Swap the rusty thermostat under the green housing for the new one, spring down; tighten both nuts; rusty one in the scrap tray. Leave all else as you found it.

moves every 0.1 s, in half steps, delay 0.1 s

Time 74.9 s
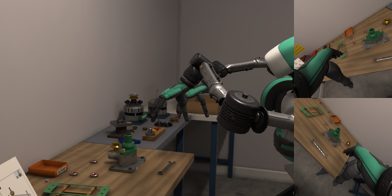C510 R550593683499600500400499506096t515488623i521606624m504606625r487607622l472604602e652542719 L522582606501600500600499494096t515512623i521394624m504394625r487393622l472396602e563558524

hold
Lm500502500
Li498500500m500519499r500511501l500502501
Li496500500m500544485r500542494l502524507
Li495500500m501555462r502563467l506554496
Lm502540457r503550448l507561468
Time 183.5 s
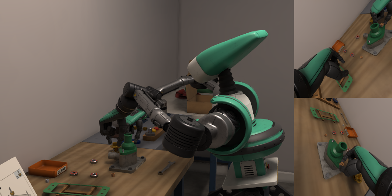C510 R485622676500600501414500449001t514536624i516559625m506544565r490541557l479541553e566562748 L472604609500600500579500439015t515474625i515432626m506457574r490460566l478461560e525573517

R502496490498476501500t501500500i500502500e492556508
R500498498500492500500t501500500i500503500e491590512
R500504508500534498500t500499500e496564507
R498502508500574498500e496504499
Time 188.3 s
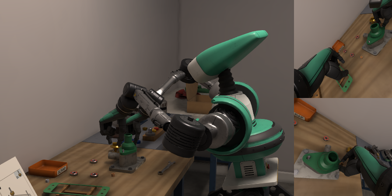C510 R485622676501600500413501549001t515536624i516559625m507544568r490540560l479540554e550552733 L472604609500600500579500439015t515474625i515432626m506457574r490460566l478461560e526573517

R503496497497390503500e571534563
R500494498497396503500t501510497i502488496m500500497r500501498l500501498
R500494498498404501500
R500494498498414501500t501507498i502491497r500501499
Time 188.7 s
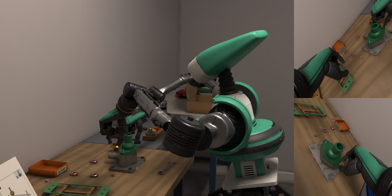C510 R485622677500600501404500473001t515536624i516560625m507544564r490541557l478541552e564559746 L472604609500600500579500439015t515474625i515432626m506457574r490460566l478461560e526573517

R500496498498440501500t501502499i501497499m500500501r500500501l500500501
R501500496498464501500t501500500i500501500l500499501e499526506
R502500492500478500500t501500500i499502500e491566510
R500500500500486500500t501500500i499502500m500500501e493590513
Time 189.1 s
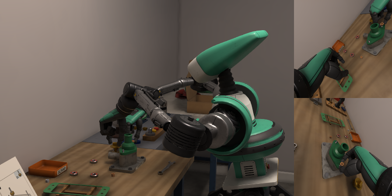C510 R486621676500600500422500438003t514535624i516561625m507544565r490541558l478541553e566565749 L472604608500600500579500439015t515474625i515432626m506457574r490460566l478461560e526573517

R500502508
hold
hold
hold
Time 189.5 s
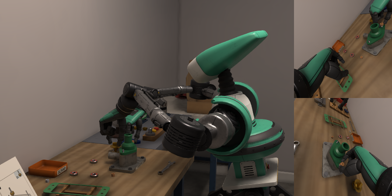C510 R486621676500600500424500435004t515535624i515562625m507544565r490541558l478540553e565576751 L472604609500600500579500439015t515474625i515432626m506457574r490460566l478461560e525573517

hold
hold
hold
hold
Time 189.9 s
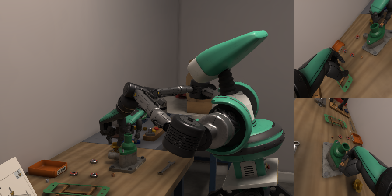C510 R486621676500600500424500435004t515535624i515562625m507544565r490541558l478540553e565576751 L472604608500600500579500439015t515474625i515432626m506457574r490460566l478461560e525573517

R500500500502512500500
R498500500502530500500
R500500500500552498500
R502500500500568498500i500499500
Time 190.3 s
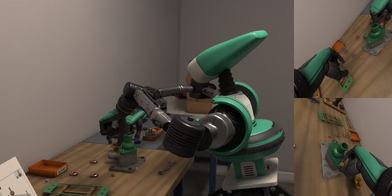C510 R485621676500600500415500447004t515534624i515562625m507544565r490541558l478540553e565576751 L472604608500600500579500439015t515474625i515432626m506457574r490460566l478461560e525573517

R500500500502578500500
R500500500502580500500
R500500500500580498500i500499500
R500500500500578498500
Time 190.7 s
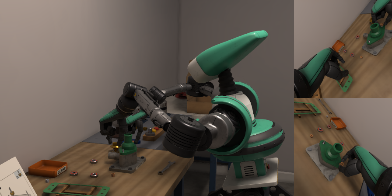C510 R486621676500600500400500500004t515534624i515562625m507544565r490541558l478540553e561572748 L472604608500600500579500439015t515474625i515432626m506457574r490460566l478461560e525573517

R500500500502562499500
R500500500502542500500t500501500m499500509r500499508l501499507
R500500500502522500500i500497500
Rt500499500
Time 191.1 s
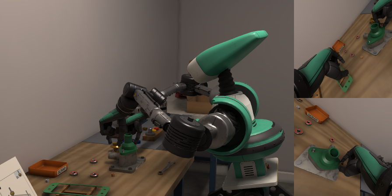C510 R485621676499600500408500539003t515534624i515561625m506543570r491540562l479539557e552570742 L472604608500600500579500439015t515474625i515432626m506457574r490460566l478461560e525573517

Rt500503499i500497499m500500501l500500501
R502500500t501509497i501493497m500500497r500501498l500500498
Rt502513496i502490496r500500497
Rt501511497m500500497l501500497
R500494500m500500497r500500497
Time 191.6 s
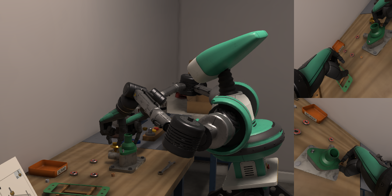C510 R485621676500600500408499540001t515536623i516559624m506544572r490541564l479539558e552570742 L472604608500600500579500439015t515474625i515432626m506457574r490460566l478461560e525573517

R500492500498492500500m500500497l501501497
R500492500498456500500t501511497i501490497m500500497r500500497
R500492498498420500500m500500497r499500497l500500498
R502492500500426502500m500500497l500500498
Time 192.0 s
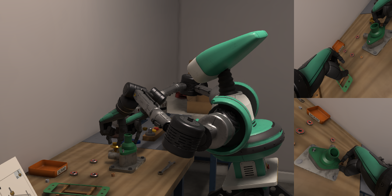C510 R485621676501600500404501528001t515536624i516559625m506544568r491540561l479540555e554571744 L472604608500600500579500439015t515474625i515432626m506457574r490460566l478461560e525573517

R502496500500452502500t501511496m500500497r500501497l500500498
R500500498500476502500
Rm500501497r500501498l500501499
hold
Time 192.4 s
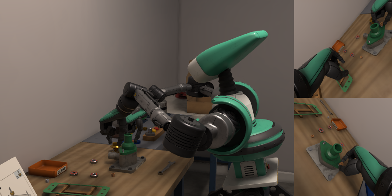C510 R485620676500600501401500490000t515537624i516560625m506544565r490541558l479540553e561573749 L473604609500600500579500439015t515474625i515432626m506457574r490460566l478461560e526573517

hold
R500488500t501510497r500501499l500501499
R501478502t500509497i501491497
R504476509500494500500r500502499
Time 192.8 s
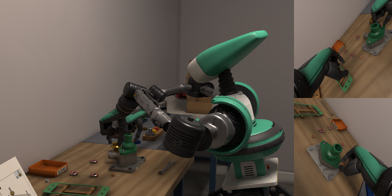C510 R485619676500600500401500488001t515537624i516560625m506545563r490541557l478541552e562573749 L472604608500600500579500439015t515474625i515432626m506457574r490460566l478461560e525573517

R509480521498488500500t500508497
R515488541498480500500
R521496559500470500500
R527504568500466500500t501508498i501492498
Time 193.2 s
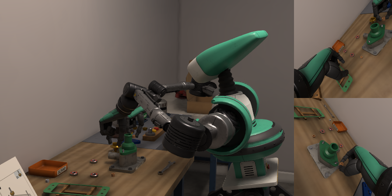C510 R487615681500600500402500480001t515536624i516560625m506545563r490543556l478542551e567573752 L472604608500600500579500439015t515474625i515432626m506457574r490460566l478461560e525573517

R527514566500466500500
R520544554500472500500
R513574538500480500500e539522509
R508588518500490500500
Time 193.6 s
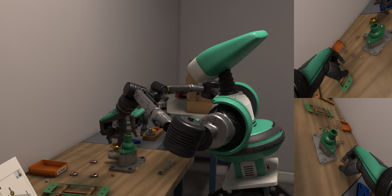C510 R492620694500600500409500458001t515536624i516560625m506545562r490543556l478542551e581578757 L473604608500600500579500439015t515474625i515432626m506457574r490460566l478461560e525573517

R503584505500496500500
R502566500
R500544500
R500520500
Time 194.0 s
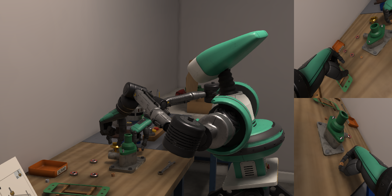C510 R493637697500600500412500453001t515536624i516560625m506545562r490543556l478542551e584582757 L472604608500600500579500439015t515474625i515432626m506457574r490460566l478461560e526573517

hold
hold
hold
R500504500
R500508500
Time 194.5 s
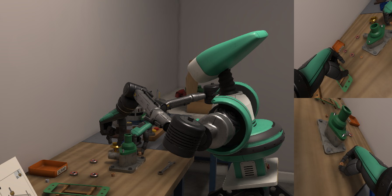C510 R493640697500600500412500453001t515536624i516560625m506545562r490543556l478542551e583583757 L472604608500600500579500439015t515474625i515432626m506457574r490460566l478461560e525573517

R500510500
R500508500
R502498500
hold
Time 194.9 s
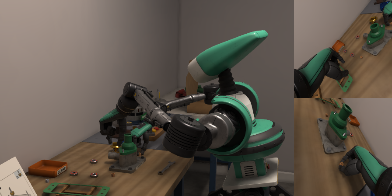C510 R493641697500600500412500453001t515536624i516559625m506545562r490543556l478542551e583584757 L473604608500600500579500439015t515474625i515432626m506457574r490460566l478461560e525573517

R500500500
hold
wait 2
Rt501506498i501495498
Rt500502500i500498500
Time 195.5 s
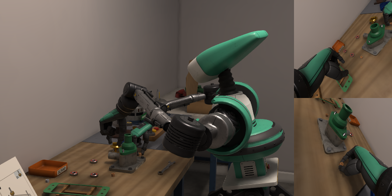C510 R493641697500600500412500453001t515536624i516559625m506545562r490543556l478542551e583584757 L472604608500600500579500439015t515474625i515432626m506457574r490460566l478461560e525573517

Rt500499500i500501500
Rt500499500i500501500
Rt500498500i500502500
Rt500498500i499503500
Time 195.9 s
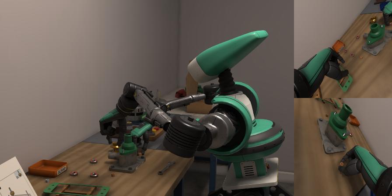C510 R493641697500600500412500453004t515534624i516561625m506545562r490543556l478542551e583584757 L472604608500600500579500439015t515474625i515432626m506457574r490460566l478461560e525573517

Rt500493500i499507500m500500502r500499502l500499501
Rt500492500i499508500m500499505r500498504l500499504
Rt501495500i500508500m500497506r500497505l500499503
Rt500498500m500500505r500499506l501499505
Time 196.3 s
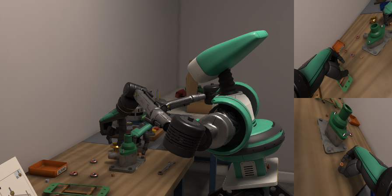C510 R493641697500600500412500453012t515528624i515566625m506545565r490542558l478541552e583584757 L472604608500600500579500439015t515474625i515432626m506457574r490460566l478461560e525573517

Ri500503500m500501504r500499504l500500503
Ri500500501m500500506r500500505l501499505
R500494500t500503500i500499500
R500478498t501507499i501494499m500500501r499500500l501499500
